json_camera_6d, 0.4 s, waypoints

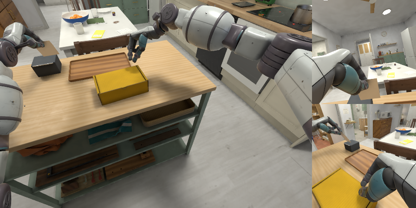R -113 -229 736, -37 88 29, -76 -47 45, 0, tips 21 46 153, 25 70 155, 9 54 93. L -536 -280 685, 4 -5 100, 49 87 2, 0, tips 21 -53 153, 25 -69 155, 9 -56 79. Base. Camera 515, 0 -69 -72
{"right": {"position": [-0.113, -0.229, 0.736], "rotation": [-0.537, 0.055, -0.841, -0.759, -0.468, 0.454], "gripper": 0.000, "thumb": [0.021, 0.046, 0.153], "index": [0.025, 0.070, 0.155], "middle": [0.009, 0.054, 0.093]}, "left": {"position": [-0.536, -0.280, 0.685], "rotation": [0.871, -0.488, -0.058, 0.490, 0.871, 0.025], "gripper": 0.000, "thumb": [0.021, -0.053, 0.153], "index": [0.025, -0.069, 0.155], "middle": [0.009, -0.056, 0.079]}, "base": [0.000, 0.000, 0.000]}

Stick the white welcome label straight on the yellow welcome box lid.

{"right": {"position": [-0.113, -0.230, 0.735], "rotation": [-0.538, 0.056, -0.841, -0.758, -0.469, 0.453], "gripper": 0.001, "thumb": [0.022, 0.046, 0.154], "index": [0.025, 0.070, 0.155], "middle": [0.009, 0.054, 0.093]}, "left": {"position": [-0.440, -0.264, 0.652], "rotation": [0.865, -0.498, -0.051, 0.499, 0.866, 0.009], "gripper": 0.000, "thumb": [0.023, -0.067, 0.148], "index": [0.028, -0.053, 0.149], "middle": [0.009, -0.056, 0.079]}, "base": [0.000, 0.000, 0.000]}
